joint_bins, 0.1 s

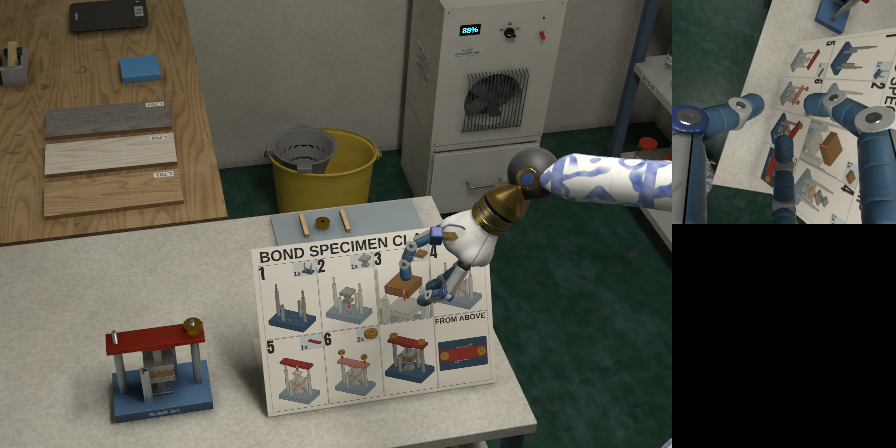R joints 6 13 -9 89 23 49 52, 621 -72 340, 55 12 -83, 23 -97 1, 39, tips 0 -27 146, 24 14 147, -24 14 146. Torso joints 548. Base. Camera 618 1020 1362, 10 -76 -64, -99 -14 2

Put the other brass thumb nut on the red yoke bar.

128 128 128 128 128 128 128 69 128 128 128 128 128 128 128 128 128 128 133 112 128
